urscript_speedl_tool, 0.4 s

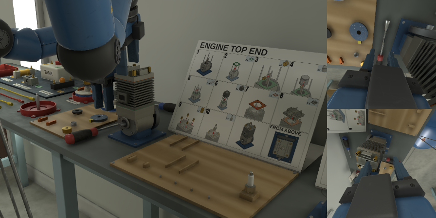R -94 189 945, 2 96 28, -32 27 -91, 65. L -183 341 1067, 5 100 -5, 74 -7 -67, 40. Base. Camera 415, 0 31 95, 100 0 0

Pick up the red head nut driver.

speedl(in_tool([-0.009, 0.036, -0.007, 0.45, 0.05, -1.76]), a=5) # right
rq_move(79) # right
speedl(in_tool([-0.008, 0.009, 0.014, 0.05, -0.08, -0.09]), a=5) # left
rq_move(147) # left
set_base([0.000, 0.000, 0.000])
